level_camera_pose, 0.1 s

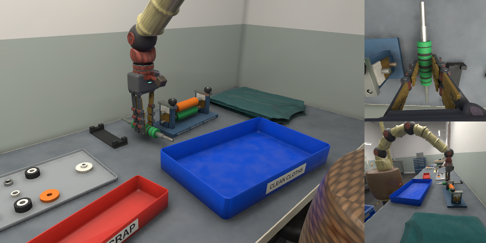R -112 384 856, 0 100 0, -67 0 -74, 30. Base. Camera 434, 1 39 92, 100 -2 0
R472596464500600500433500426030 B500500500

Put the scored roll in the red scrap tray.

R472585464500600500433500426020
